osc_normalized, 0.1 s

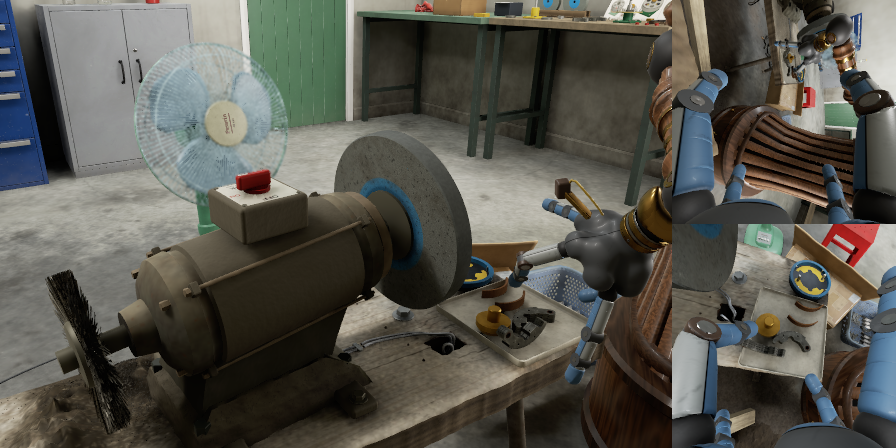R 376 -402 115, -41 -51 -76, -49 82 -29, 106, tips 0 -63 179, 146 0 157, 0 63 179, -146 0 158. L 497 141 286, -33 -82 -47, 34 -57 75, 195, tips 0 110 179, 110 0 179, 0 -110 179, -110 0 179. Base. Camera 1226 -393 551, -84 -38 -39, -41 91 0

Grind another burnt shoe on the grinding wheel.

[0.055, -0.023, -0.054, 0.038, 0.146, 0.145, -0.08, 0.000, 0.000, 0.000, 0.000, 0.000, 0.000, 0.000, 0.000, 0.000, 0.000, 0.000, 0.000, 0.000, 0.000, 0.000, 0.000, 0.000, 0.000, -1.00, 0.000, 0.000, 0.000, 0.000, 0.000, 0.000, 0.000, 0.000, 0.000, 0.000, 0.000, 0.000, 0.000, 0.000, 0.000]
